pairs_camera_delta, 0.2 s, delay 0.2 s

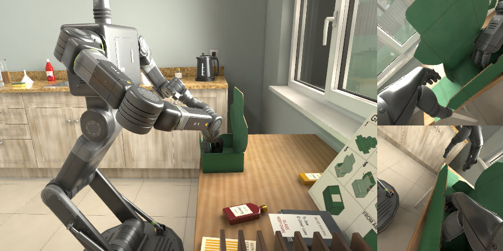R 82 138 1042, 4 95 30, 19 -30 93, 54, tips 12 14 124, 20 83 125, 3 83 125, -12 86 122, -27 89 109. L 71 2 1206, 17 95 26, -98 12 18, 80, tips 15 0 124, 21 -94 125, 4 -94 126, -13 -94 122, -28 -95 107. Base. Camera 1216, -3 -96 -29

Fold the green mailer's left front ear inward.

R: position x=-28 y=+10 z=+5 rotation rx=-0.5 ry=+2.4 rz=+1.7 grip=+7 thumb thumb_x=+3 thumb_y=-5 thumb_z=+0 index index_x=+1 index_y=+2 index_z=+0 middle middle_x=+1 middle_y=+2 middle_z=+0 ring ring_x=+0 ring_y=+0 ring_z=+0 little little_x=+0 little_y=+1 little_z=+0 | L: position x=+0 y=+0 z=+0 grip=+1 thumb thumb_x=+0 thumb_y=+0 thumb_z=+0 index index_x=+0 index_y=+0 index_z=+0 middle middle_x=+0 middle_y=+0 middle_z=+0 ring ring_x=+0 ring_y=+0 ring_z=+0 | base forward=+0 left=+0 turn_left=+0.0
